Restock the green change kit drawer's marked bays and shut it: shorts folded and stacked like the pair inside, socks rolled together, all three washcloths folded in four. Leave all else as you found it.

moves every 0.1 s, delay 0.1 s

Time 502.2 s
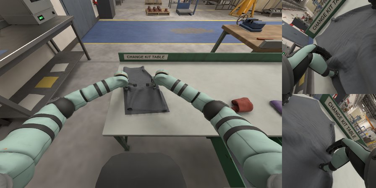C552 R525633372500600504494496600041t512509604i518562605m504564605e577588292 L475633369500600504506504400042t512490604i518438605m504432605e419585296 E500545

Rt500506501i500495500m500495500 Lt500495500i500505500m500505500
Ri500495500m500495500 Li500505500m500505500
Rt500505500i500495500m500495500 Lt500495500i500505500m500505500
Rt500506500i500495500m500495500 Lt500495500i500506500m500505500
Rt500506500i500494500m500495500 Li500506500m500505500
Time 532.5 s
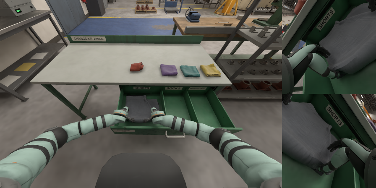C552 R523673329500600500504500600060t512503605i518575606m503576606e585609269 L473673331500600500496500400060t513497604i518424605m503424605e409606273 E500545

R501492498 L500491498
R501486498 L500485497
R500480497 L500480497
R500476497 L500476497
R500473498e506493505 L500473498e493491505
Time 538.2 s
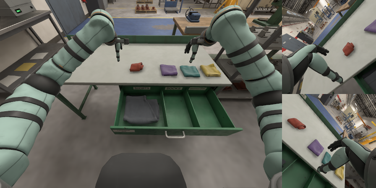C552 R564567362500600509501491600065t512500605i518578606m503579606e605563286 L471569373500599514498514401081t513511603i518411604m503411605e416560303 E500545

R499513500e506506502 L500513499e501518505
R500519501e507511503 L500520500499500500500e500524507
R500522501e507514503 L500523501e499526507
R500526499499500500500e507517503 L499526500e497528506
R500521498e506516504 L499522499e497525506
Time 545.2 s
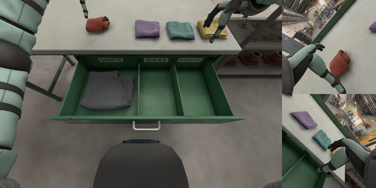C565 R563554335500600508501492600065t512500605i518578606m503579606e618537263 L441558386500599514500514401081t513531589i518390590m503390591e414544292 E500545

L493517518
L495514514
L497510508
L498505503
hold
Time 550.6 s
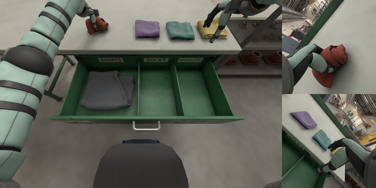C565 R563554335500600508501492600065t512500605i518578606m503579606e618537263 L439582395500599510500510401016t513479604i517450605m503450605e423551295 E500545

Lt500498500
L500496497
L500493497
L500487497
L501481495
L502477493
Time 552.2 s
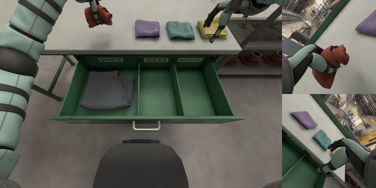C565 R563554335500600508501492600065t512500605i518578606m503579606e618537263 L452564378500600510497510401018t513481605i518450606m503450605e414549292 E500545

L525495475
L524496477
L523498479499501499500
L524499480
L524499480499501500500
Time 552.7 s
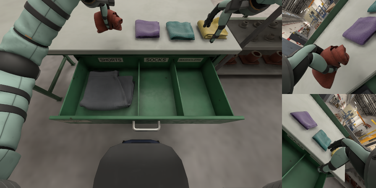C565 R563554335500600508501492600065t512500605i518578606m503579606e618537263 L466563365501600509495509401018t513481605i518450606m503450605e413551292 E500545

L524500480
L525501480499500500500
L525501481
L525502481
L526503480
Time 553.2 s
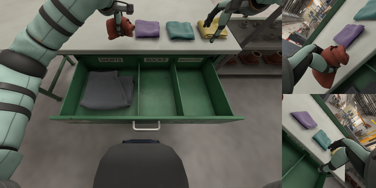C565 R563554335500600508501492600065t512500605i518578606m503579606e618537263 L480564355500600508495508400018t513481605i518450606m503450605e418551293 E500545

L526503481499500500500
L526504482
L525504482
L525505482499500499500
L524505482
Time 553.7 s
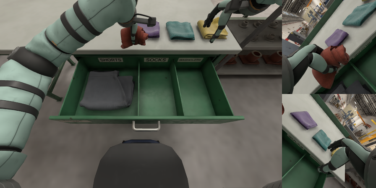C565 R563554335500600508501492600065t512500605i518578606m503579606e618537263 L494567345500600507495507400018t513481605i518450606m503450605e425551295 E500545

L522505483
L521506483499501500500
L520507484
L519507485
L517507485
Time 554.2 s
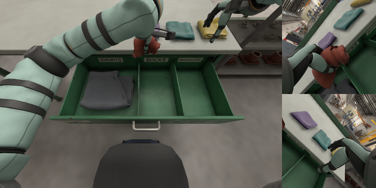C565 R563554335500600508501492600065t512500605i518578606m503579606e618537263 L507572336500600506495506400018t513481605i518450606m503450605e434552296 E500545

L515508486499500500500
L513511487499499500500
L512515487
L512518488499499499500
L512521488
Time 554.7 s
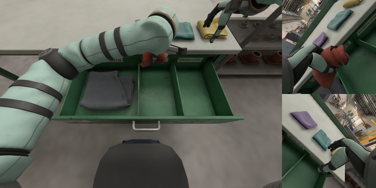C565 R563554335500600508501492600065t512500605i518578606m503579606e618537263 L515579329500600505496505400018t513481605i518450606m503450605e441554296 E500545

L510524488500499500500
L509526489500499500500
L509526490
L507525491
L505521492500499500500
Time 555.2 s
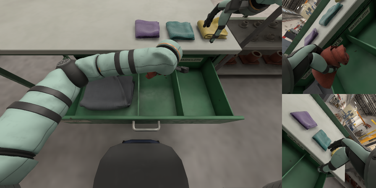C565 R563554335500600508501492600065t512500605i518578606m503579606e618537263 L521594323500600504497504400018t513481605i518450606m503450605e445562294 E500545

L503516494
L502510496
L501505497
hold
L499499499
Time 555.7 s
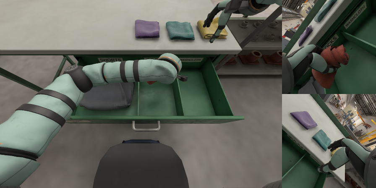C565 R563554335500600508501492600065t512500605i518578606m503579606e618537263 L523601321500600504498504400018t513481605i518450606m503450605e447567292 E500545

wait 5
L498497500
hold
hold
hold
L499501499
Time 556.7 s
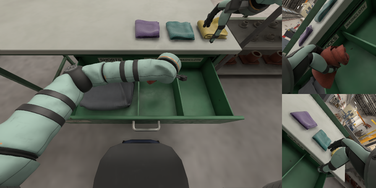C565 R563554335500600508501492600065t512500605i518578606m503579606e618537263 L522601322500600504498504400018t513481605i518450606m503450605e447567293 E500545

L500504499
L500508498
L500511498
L500515499501500500500
L500518499
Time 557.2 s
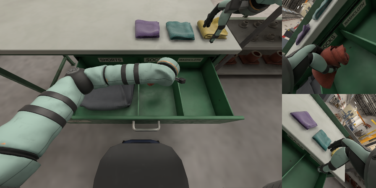C565 R563554335500600508501492600065t512500605i518578606m503579606e618537263 L523606322500600504498504400018t513481605i518450606m503450605e447569292 E500545

L500518499501500500500
L500517498
L500518498501500499500
L500518499502500499500
L500518498
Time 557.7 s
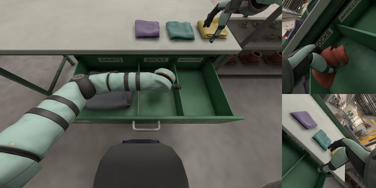C565 R563554335500600508501492600065t512500605i518578606m503579606e618537264 L523618322500600506498506400018t513481605i518450606m503450605e447574289 E500545

L499517498501500500500
L499517496
L500517494e502506497
L499514493e502504497
L499511492
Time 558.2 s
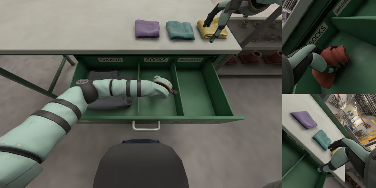C565 R563554335500600508501492600065t512500605i518578606m503579606e618537263 L523628320500600507498507400018t513481605i518450606m503450605e448579287 E500545

L499506492
L499503494
hold
hold
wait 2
Lt499501500i500496500m500496501
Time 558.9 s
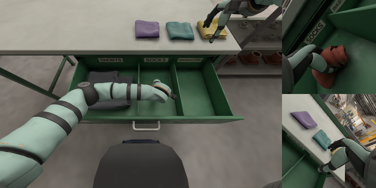C565 R563554335500600508501492600065t512500605i518578606m503579606e618537264 L523632318500600507498507400018t513481605i518450606m503450605e448582286 E500545

Lt499523500i501472500m500472501
Lt500543490i500453492m500447491
Lt500544484i500451485m501450486
Lt500531483
Lt500514489i500482489m500485491
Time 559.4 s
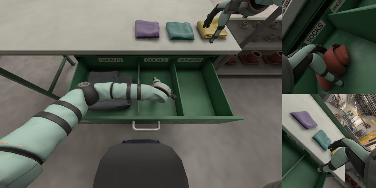C565 R563554335500600508501492600065t512500605i518578606m503579606e618537264 L523632318500600507498507400081t513523596i518402598m503400598e448582286 E500545

Lm500493495
hold
hold
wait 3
L500496499
L500492499
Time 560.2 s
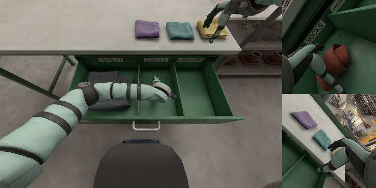C565 R563554335500600508501492600065t512500605i518578606m503579606e618537264 L523632318500600507498507400081t513531589i518390590m503390591e448581286 E500545

L499486499
L499480499
L499476499
L499474499e500490506
L500473499e501488507
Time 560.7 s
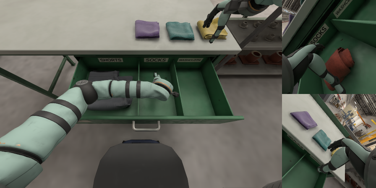C565 R563554335500600508501492600065t512500605i518578606m503579606e618537264 L523624318500600507498507400081t513531589i518390590m503390591e447580287 E500545

L499473499
L498472500
L498473500
L497473501
L496473502
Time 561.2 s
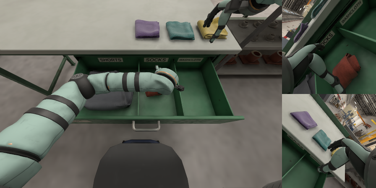C565 R563554335500600508501492600065t512500605i518578606m503579606e618537264 L523609318500600507498507400081t513531589i518390590m503390591e447574290 E500545

L495474503
L495474504
L494473505
L493474505
L493477504
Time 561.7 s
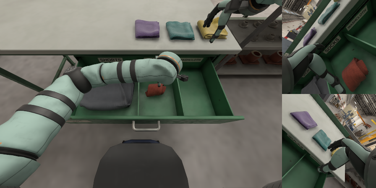C565 R563554335500600508501492600065t512500605i518578606m503579606e618537263 L521595320500600507498507400081t513531589i518390590m503390591e446567292 E500545

L493480504
L495485503
L497490501
L498495500
hold
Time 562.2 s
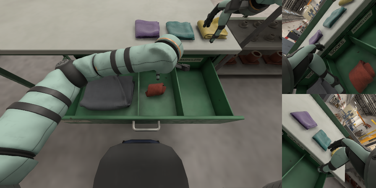C565 R563554335500600508501492600065t512500605i518578606m503579606e618537263 L518586323500600507498507400081t513531589i518390590m503390591e445562294 E500545

hold
hold
R501498501t500504500i500497500m500495500 L496496498
R503498504 L492493497
R507498507t500504500 L486488496
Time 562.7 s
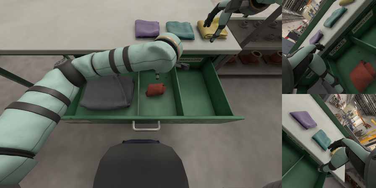C565 R564554335500600508501492600062t513502605i518577606m503576606e618537263 L517585323500600507498507400081t513531589i518390590m503390591e444562294 E500545

R510498511t500501500i500501500m500500499 L480484495
R513499515t500509500i500495500m500497499 L475480495500499500500
R514499517500501500500t500501500i500500499m500499500 L472478495
R515499517t500504500i500499500m500498500 L471479494
R514499517t500497500i500501500m500501501 L470480493
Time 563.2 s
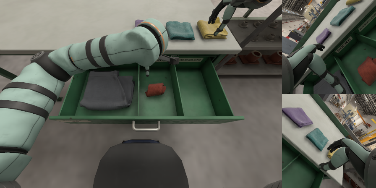C565 R571554343500600508502492600053t513508605i518574605m503573605e617539264 L505576321501600508499508400081t513531589i518390590m503390591e434556296 E500545

R514500517i500499500m500501500 L469480494
R514500517 L469482494499499501500
R514500516500501499500 L469484494
R513500516 L469485494500499500500e473494491
R512500516 L469486493e473498490
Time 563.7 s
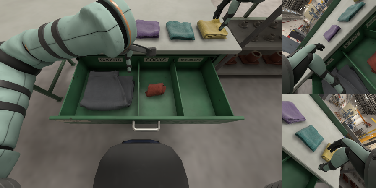C565 R580555353500600507502493600055t512506605i518573605m503574605e615541267 L488567318500600507500507400081t513531589i518390590m503390591e417547294 E500545

R512500516 L468487493e473498488
R512501516500501500500 L468487494e472498487
R512501516 L468488494e472499485
R512502516 L467489494e473500483
R512501516 L467488494e473501481
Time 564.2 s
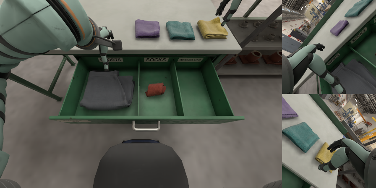C565 R587557363500600507503493600055t512506605i518573605m503574605e611542272 L470561315501600507500507400081t513531589i518390590m503390591e401544286 E500545

R511502515 L467489493e474503480
R511503515500500499500 L467490493501500501500
R510506515499500499500 L466491494
R510508516499501500500 L466492494
R510510515 L466493493e478508474
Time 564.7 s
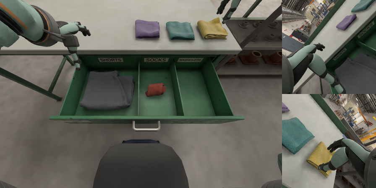C565 R594560372500600505503495600055t512506605i518573605m503574605e605543278 L452556313500600509500509400081t513531589i518390590m503390591e386544274 E500545

R510511514500500500500 L466493493e480510474
R509512513499500499500 L469494494e482509475
R507510511 L473496495e486508478
R504506506 L481497496
R502503503 L489498497501499500500
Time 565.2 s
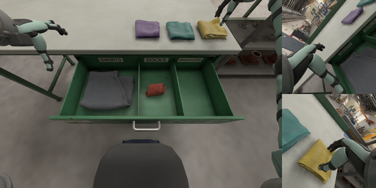C565 R599567380500600503503497600055t512506605i518573605m503574605e597542284 L435554310500600508500508400081t513531589i518390590m503390591e375547259 E500545

R502501500 L495498498
hold
hold
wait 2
L500499499
R500498497 L501499499
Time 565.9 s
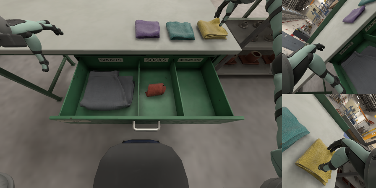C565 R600568381501600504504496600055t512506605i518573605m503574605e595542285 L433554310500600509500509400081t513531589i518390590m503390591e373548257 E500545

hold
hold
hold
R500500498
R500502499t500499500
R500505499t500504500i500497500m500498500
